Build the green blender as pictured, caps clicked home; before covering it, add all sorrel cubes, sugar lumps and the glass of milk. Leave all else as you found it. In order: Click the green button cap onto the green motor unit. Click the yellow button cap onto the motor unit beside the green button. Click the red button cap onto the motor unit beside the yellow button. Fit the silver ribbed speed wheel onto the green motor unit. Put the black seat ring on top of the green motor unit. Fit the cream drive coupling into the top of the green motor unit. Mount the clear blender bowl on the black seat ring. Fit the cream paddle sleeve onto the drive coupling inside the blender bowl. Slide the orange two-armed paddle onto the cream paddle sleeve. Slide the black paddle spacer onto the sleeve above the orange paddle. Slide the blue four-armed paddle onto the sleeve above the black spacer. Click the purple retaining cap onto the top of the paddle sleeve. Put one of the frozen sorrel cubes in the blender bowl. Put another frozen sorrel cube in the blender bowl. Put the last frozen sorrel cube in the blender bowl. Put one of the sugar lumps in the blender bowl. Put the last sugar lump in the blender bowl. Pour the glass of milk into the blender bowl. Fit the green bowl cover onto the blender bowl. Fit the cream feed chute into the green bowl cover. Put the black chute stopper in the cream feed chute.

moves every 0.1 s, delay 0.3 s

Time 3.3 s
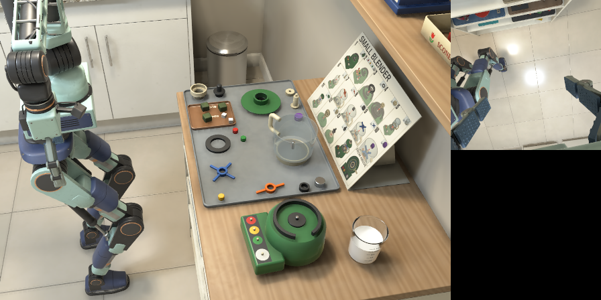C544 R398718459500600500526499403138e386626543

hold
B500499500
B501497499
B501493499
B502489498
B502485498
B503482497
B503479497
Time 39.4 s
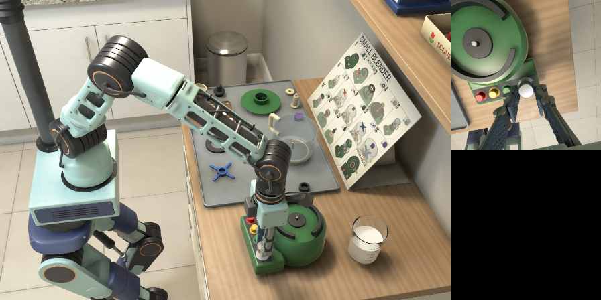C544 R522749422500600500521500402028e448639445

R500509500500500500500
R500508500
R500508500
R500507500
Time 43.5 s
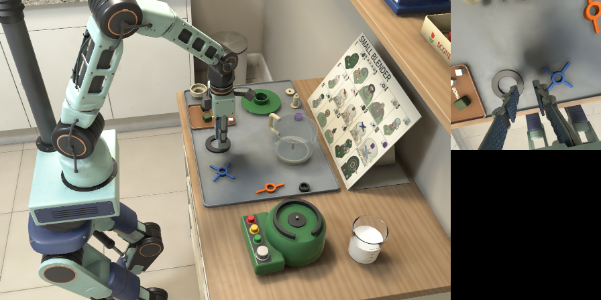C544 R495755523500600500521500402031e443629481

R500501500
hold
hold
R501507499
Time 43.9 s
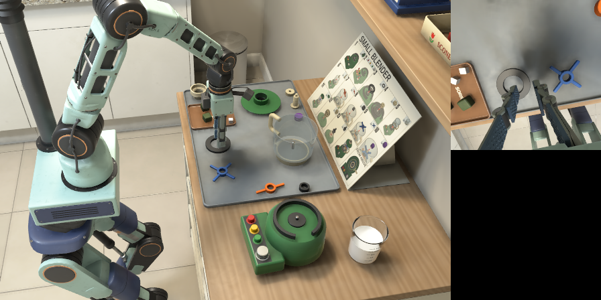C544 R495757524500600500522500402031e444629482

R502514499
R501518500
R501518501
R500515500
R500510500
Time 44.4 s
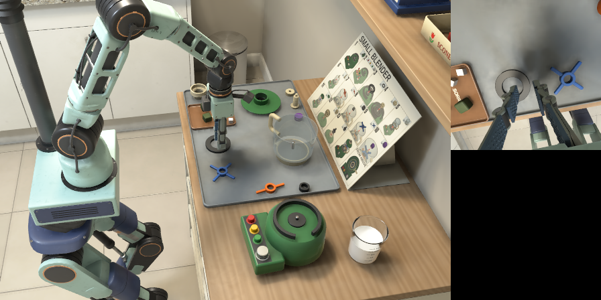C544 R495761524500600500522500402031e448631482

hold
R500501500
hold
R500500499499500500469
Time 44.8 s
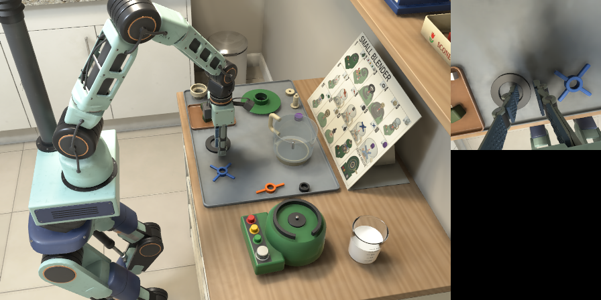C544 R495766524500600500522501402031e451633483

R500500500
hold
hold
hold
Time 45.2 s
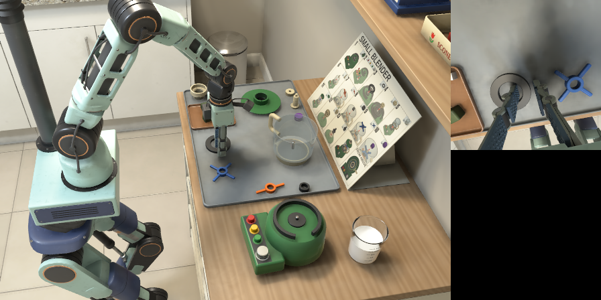C544 R495766524500600500522500402024e451633483

hold
hold
hold
R503492494
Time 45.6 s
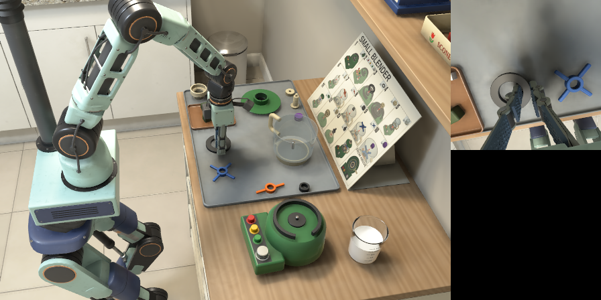C544 R495766524500600500522500402018e451633483

R508483486
R515477473
R522474462e487494478
R526472454
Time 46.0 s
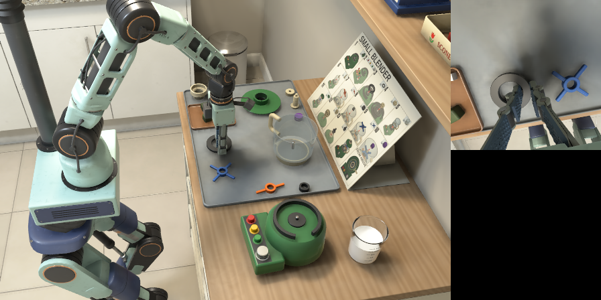C544 R497763521500600500522499402018e449632482

R527472451
R527473451500499500500
R528475449
R529477448
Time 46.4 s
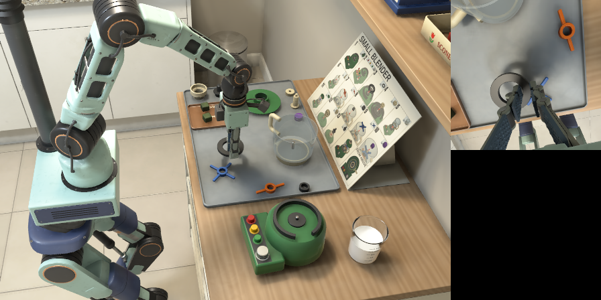C544 R507751502500600500522500402018e443629473

R530478447
R529482448
R530484446
R530487445
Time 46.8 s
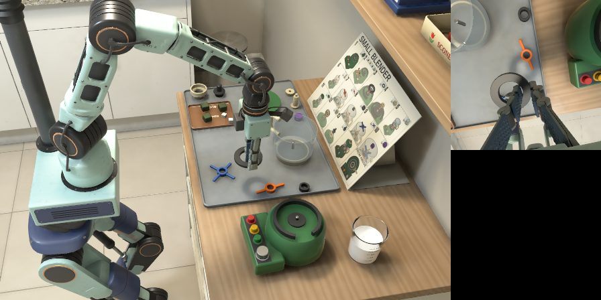C544 R520740480500600500523500403018e443630466

R530490445
R531492445e521520474
R530494447
R526498452
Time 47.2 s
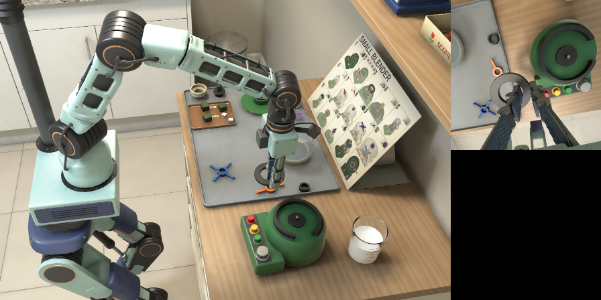C544 R533734456499600500522500403018e451636457

R522504461
R514514476
R506521489
R502517498
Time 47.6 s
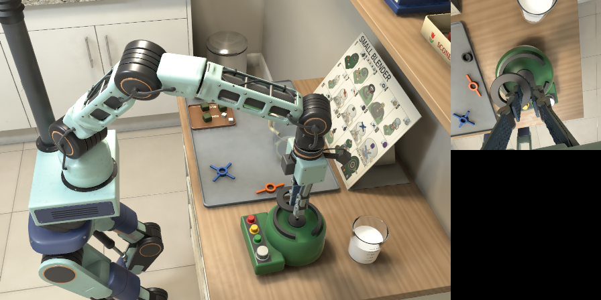C544 R544733435499600500522501403018e460646447

R500510501
hold
hold
hold
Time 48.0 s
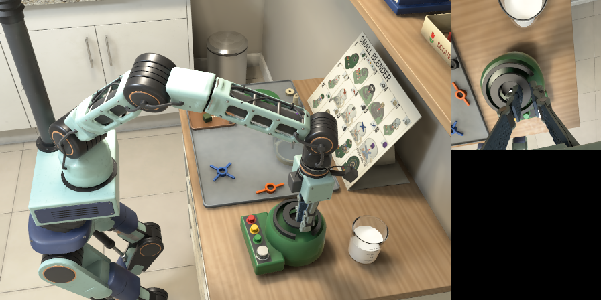C544 R546740432500600500522500403018e462649446

hold
R499503501
R499507501500501500500
R499508500
R499506500
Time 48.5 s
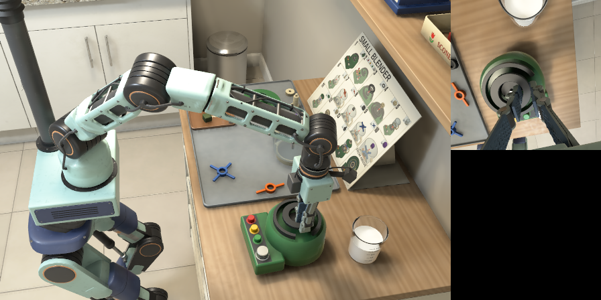C544 R546740432500600500522500403018e462649446

hold
R500501500
hold
hold
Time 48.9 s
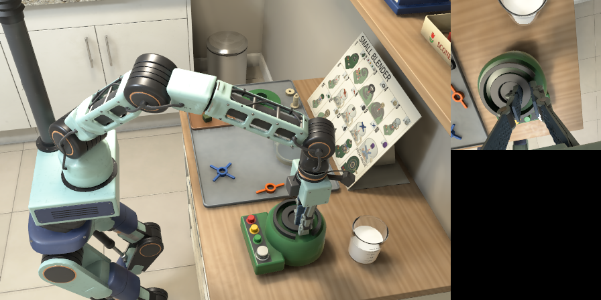C544 R545743432500600500522500402018e462649445

R500500500500500500510
R500500500500500500505
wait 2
R500495501
R500484503
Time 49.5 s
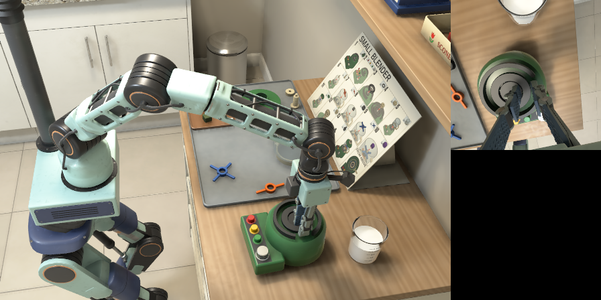C544 R545743432500600500521500402023e462649445

R501476510500496500500
R501474520499489501500
R502479532498482501500
R502486541498477502500
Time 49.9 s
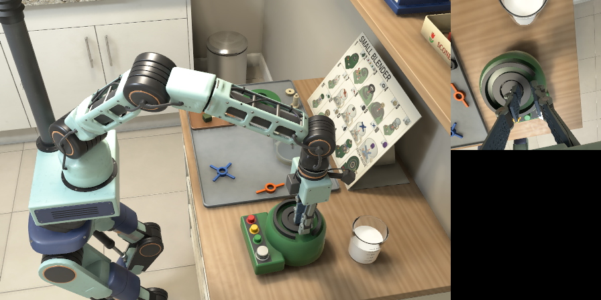C544 R545738433500600500522500402023e461648447

R502491548497473502520
R503492551497471502500
R502493551497471502500e505499515
R502494550498472502500
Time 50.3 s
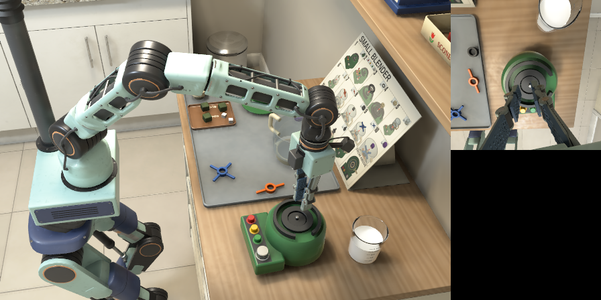C544 R546731448498600497549498413023e461645454

R502494550498472502500
R502494551498473502500
R502496551498473502500
R502497550497472502500
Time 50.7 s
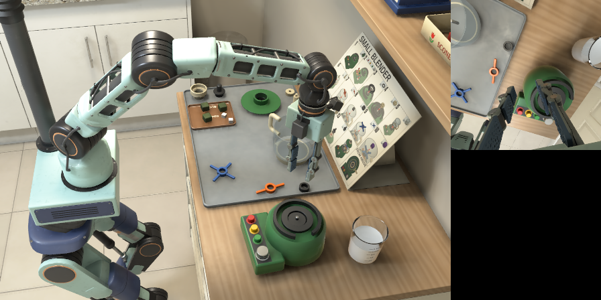C544 R547727470498600491582496442043e464644461

R502499550497472501500
R502501552498472502500
R503502550498473501500
R503504551498472501500e512511520
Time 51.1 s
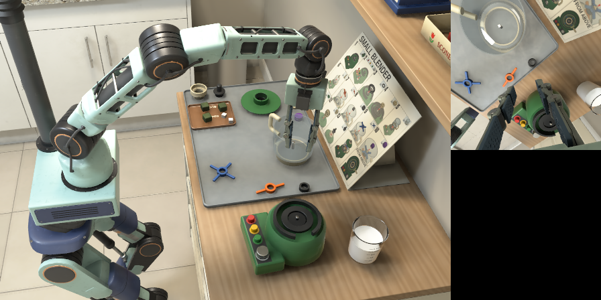C544 R548726492500599486598497482043e468646471

R502505551498472499500e510510519
R503508551498472498500
R503509551499473497500
R502510551499472497500
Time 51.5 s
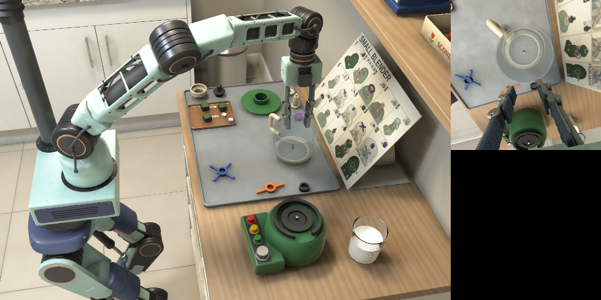C544 R549727515505598483597500524043e474651480

R502512550499472496500
R502514552499472496500
R503515550499473497500
R503517551499472497500
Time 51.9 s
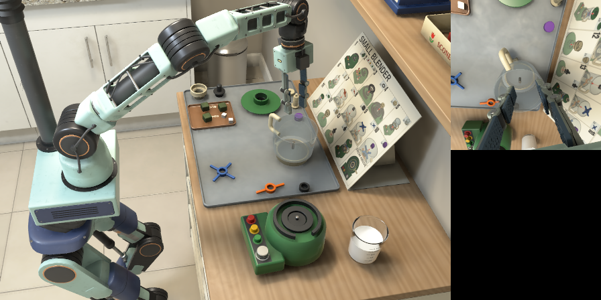C544 R550731537515598485578497562043e476655490

R503518551499472497500
R502518552499472496500e507520522
R502519552499472496500e507522522
R502518551499473496500
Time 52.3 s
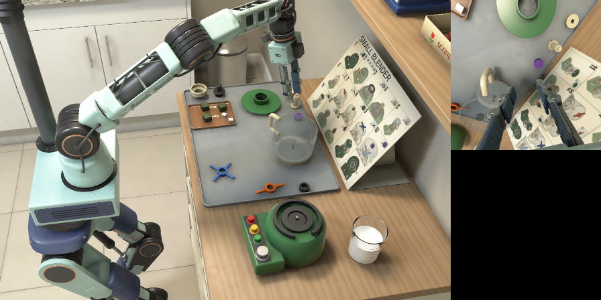C544 R552738560525596491546497589043e479662501

R502517548499472497500
R502516543499472497500
R502517535500478497500
R502518524500489498500
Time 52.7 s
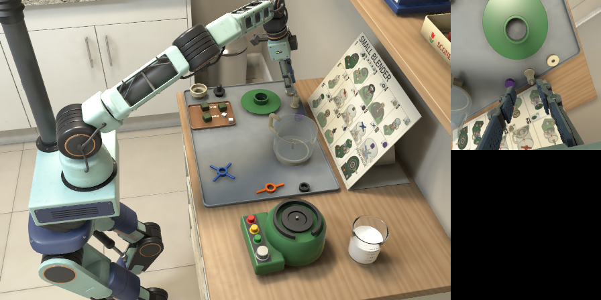C544 R552746582531595500505498600043e481672512

R501517513500496499500
R501511505
R500505501
hold
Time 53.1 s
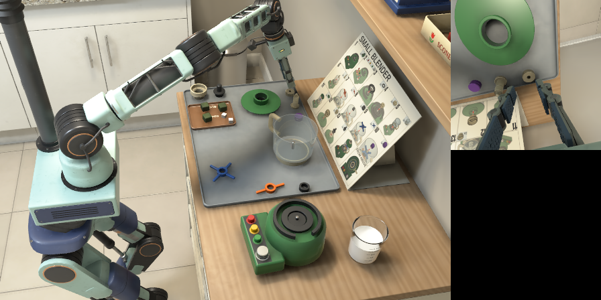C544 R553753596533594507479500598043e481680519

hold
hold
hold
R502506500
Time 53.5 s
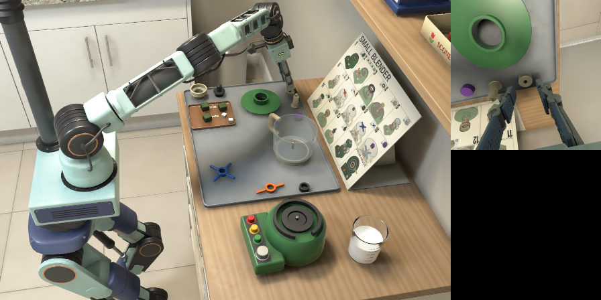C544 R553756597533594507478500598043e481681519

R504512501
R506516501
R506517501
R505514501
R502508501
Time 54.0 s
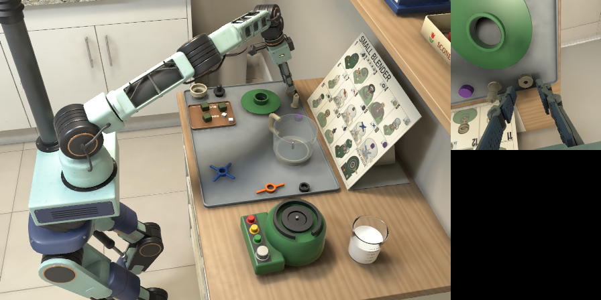C544 R554759597533594507478500598043e482684520

R501503500
R500501500
hold
hold
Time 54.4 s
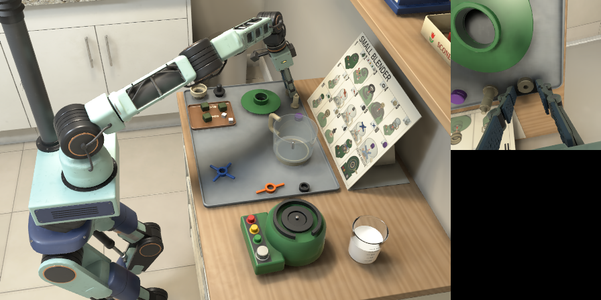C544 R556764597533594507478500598043e482687521

R500499500501500500460
R500499500501500500460
R500500500500500500460
R500500500500500500465
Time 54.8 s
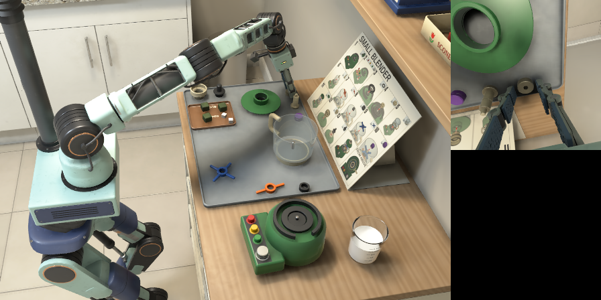C544 R556764597533594507478500598043e483686521

hold
hold
hold
hold
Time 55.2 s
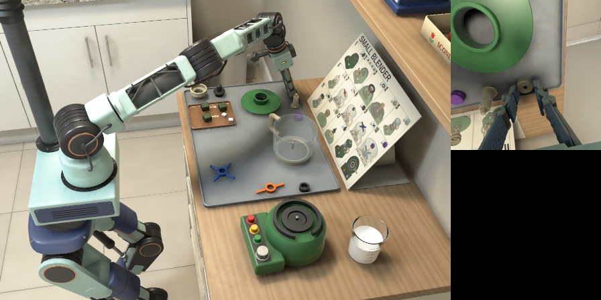C544 R556764597533594508478499598030e483686521

R500490500
R500477498
R499463489500502500500e499481490
R499457477500504500500e500473479
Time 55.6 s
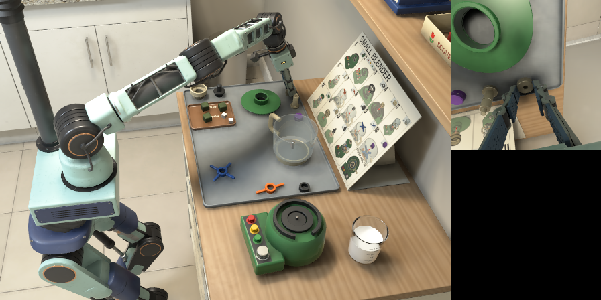C544 R556764597533594508478499598030e482685521

R498460461500507501500
R497469448499510501500
R496476443499511501500
R495479442500512501500
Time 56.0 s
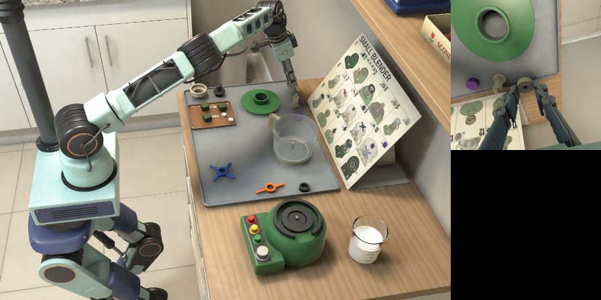C544 R556748590534594507483499598030e482673511

R495479440500512501500
R496480441499511501500e487474462
R496482442499511501500
R496483440500512501500
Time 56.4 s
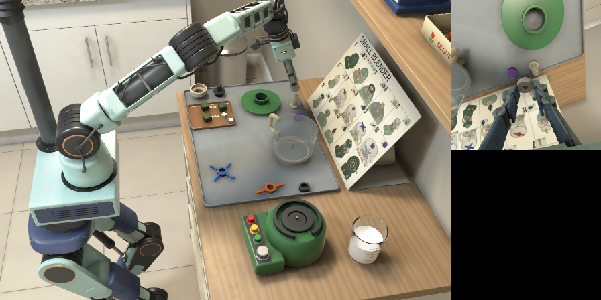C544 R554737565535594501499499600030e477657492

R496484438500512501500
R496487438499512501500
R496491439499512501500
R496493438499512500500e479486474
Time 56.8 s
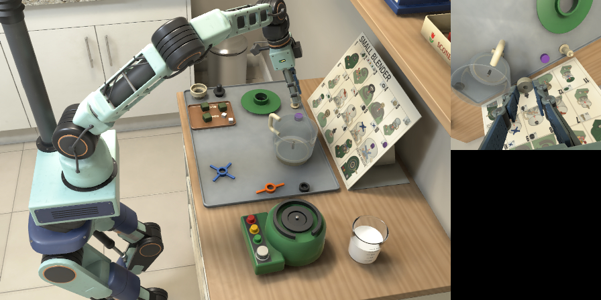C544 R552729539534594495516499599030e469646477

R495496437500512500500
R495498438500512501500
R496501438499512501500
R496504438499512500500
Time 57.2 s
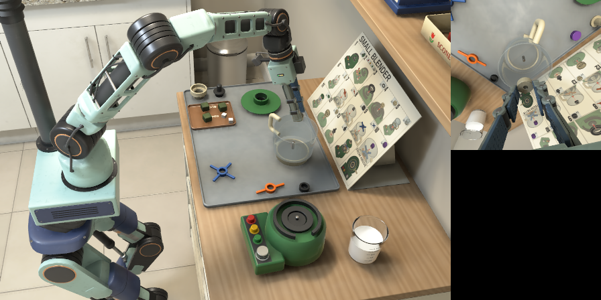C544 R550725512533594489534499594030e459639466

R495507437500512500500
R495507437500513500500
R496509439500512500500e491500483
R496509439499512500500e493502483
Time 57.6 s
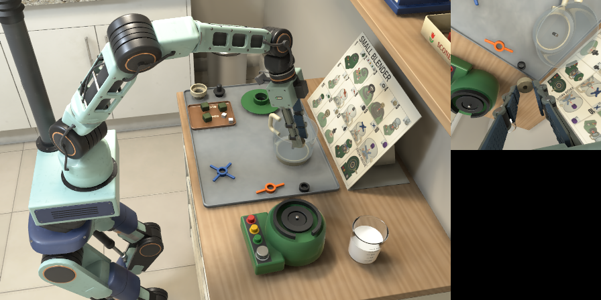C544 R548726485530594483550499587030e450636458

R495510439499512500500
R495509445499511500500
R496508456499509500500
R498507470500506500500
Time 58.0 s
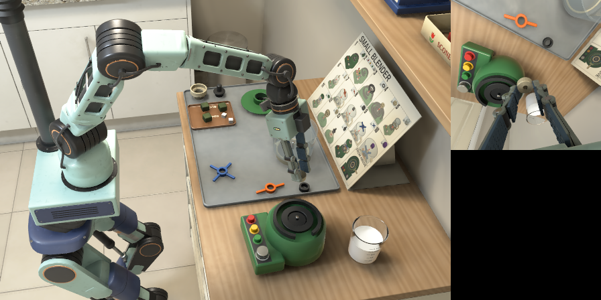C544 R546730457526594478565499576030e447636451

R499506485
R500506495
hold
hold
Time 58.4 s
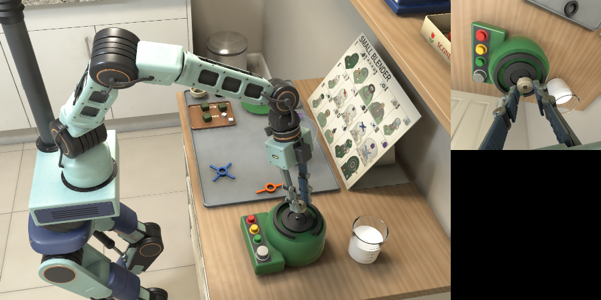C544 R544734440524594475574499568030e446637447

hold
R498505500
R496510500
R497511500
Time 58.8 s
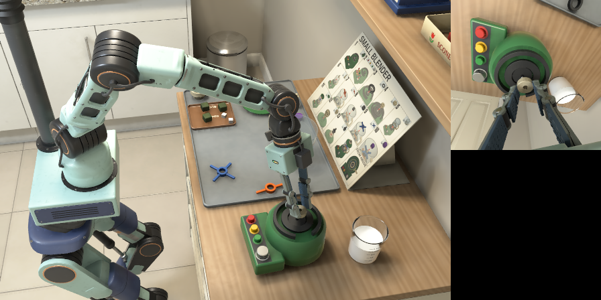C544 R544735440524594475574499568030e447637447

R500509500
R500509500
R500509500
R500512500
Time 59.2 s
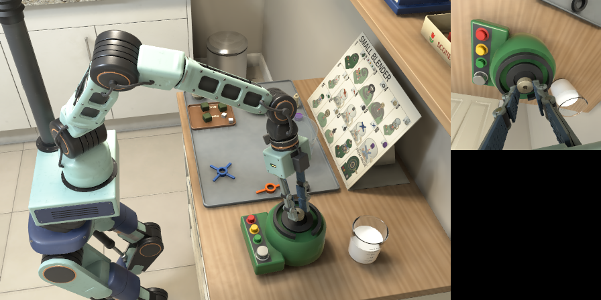C544 R543738440524594475574499568030e447638447

R500516499
R500515499
R501518499
R501521498
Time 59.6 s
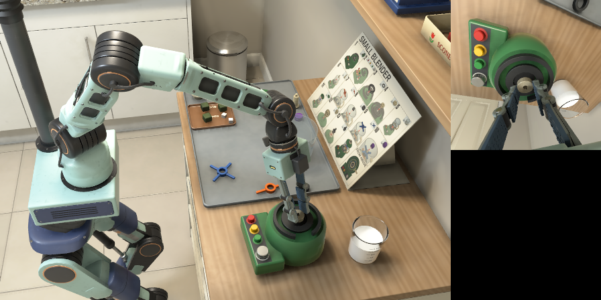C544 R543740440525594474573499568030e448638447

R501522498
hold
hold
R500511499
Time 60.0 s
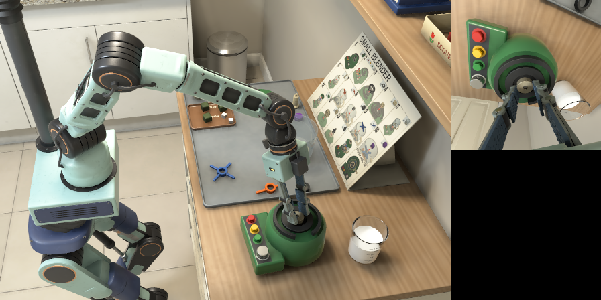C544 R543741440525593474574499568029e449639447

R500504499
R499501500
R499500500500500501510
R499500500500500501506
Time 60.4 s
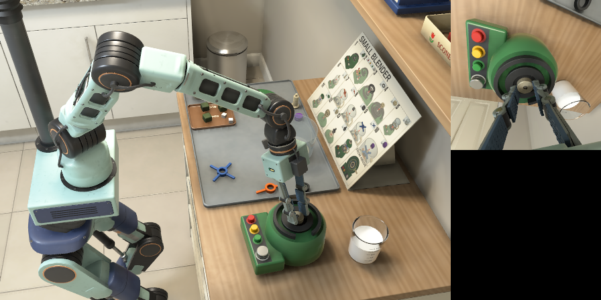C544 R543741440525593474574499567029e448638447

hold
hold
R501498500
R501491504
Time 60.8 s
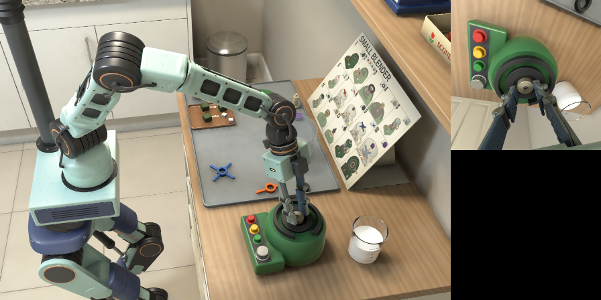C544 R543741440524594475574500568035e448638447

R501484510500499500500e496497502
R503483527501495502500
R505487544502492505500
R507493555503490506500
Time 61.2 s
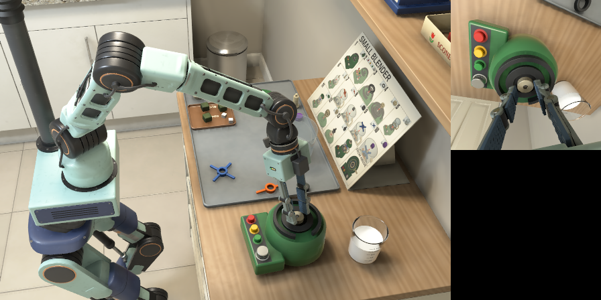C544 R543738441524594475574500568036e447638448

R508498560503490506487
R507499560503490506500
R507499561504489505500
R507499560504489505500
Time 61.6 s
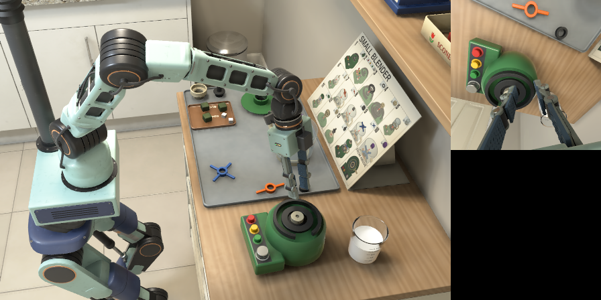C544 R545734461520596481565502576036e453640452

R507500560503490506500e529518516
R507500561502490506500e531521520
R507500560502489506500
R507499560502489506500
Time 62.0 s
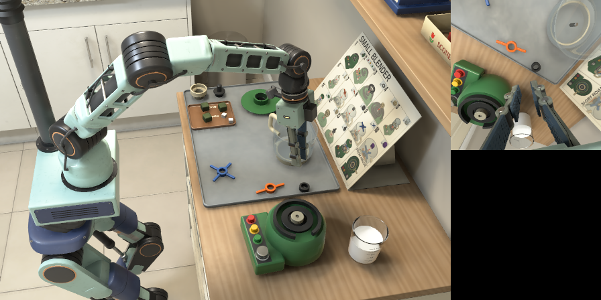C544 R549733487514598488552503586023e465646459

R507499559501490506500
R507500559501490506500
R507500554502490506500
R505501541501493504500
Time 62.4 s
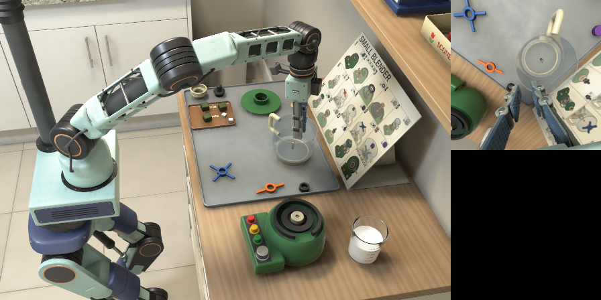C544 R552732514505600492537505593023e478656473

R503503529501496502500
R502504515501498500500
R501504504
R501503500
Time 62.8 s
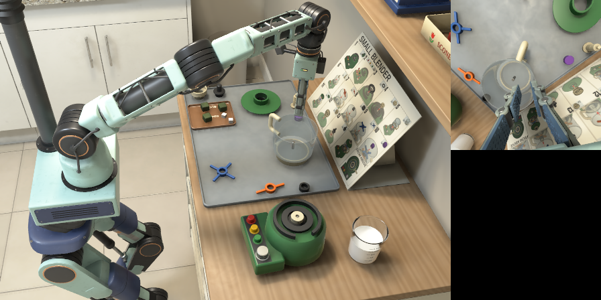C544 R554733535498600494525507597023e485667489

hold
hold
hold
R500508498
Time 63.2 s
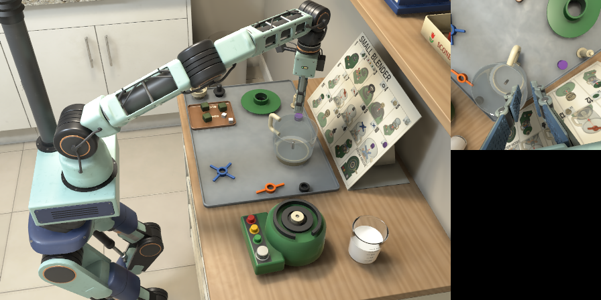C544 R555734537498600494523506597023e485668490

R500518497
R500525497
R499526498
R499521499
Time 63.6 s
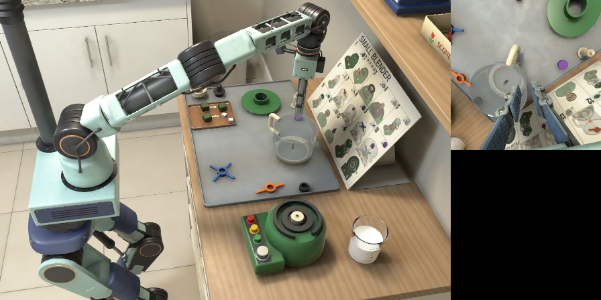C544 R555738536499600494524506597023e485668489

R500513499
R500507500
hold
hold
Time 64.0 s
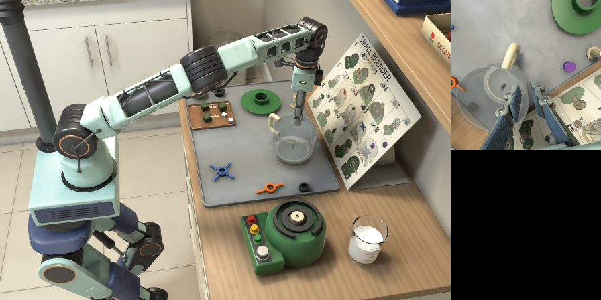C544 R555747536499600494524506597023e486670487

R500499500500500500478
hold
R500500500
hold
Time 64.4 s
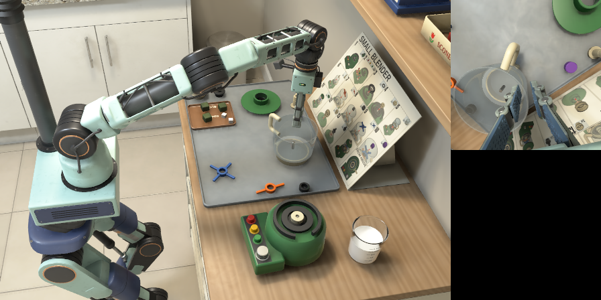C544 R554747536498600494524506597021e486670487

hold
hold
hold
hold
